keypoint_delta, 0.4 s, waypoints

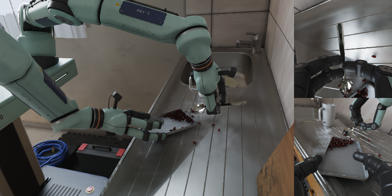R -28 442 656, 84 42 36, 43 -10 -90, 86, tips 0 -60 176, 15 32 176, -15 65 177. L 191 413 685, 33 91 25, -32 35 -88, 0, tips 0 11 159, 15 -11 161, -15 -8 160. Camera 469, -5 47 88, 99 11 0

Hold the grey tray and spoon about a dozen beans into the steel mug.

R500500498505498490494501518t500522499i500500500m500462498 L465508511547475516545465522t500497497i500501500m500504498
